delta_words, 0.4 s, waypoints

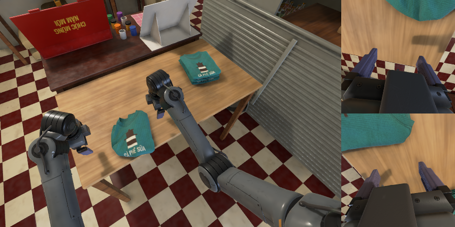R -67 619 455, -11 98 18, -35 -21 91, 92. L -353 620 282, -11 98 17, 43 20 -88, 94. Base. Head -32 56. Camera 1507, 0 83 56, 100 0 0

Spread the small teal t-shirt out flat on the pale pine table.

R left 55 up 7 near 60 tipnear 1 cw 3 L right 76 up 7 away 39 cw 4 tipleft 1 B500500500
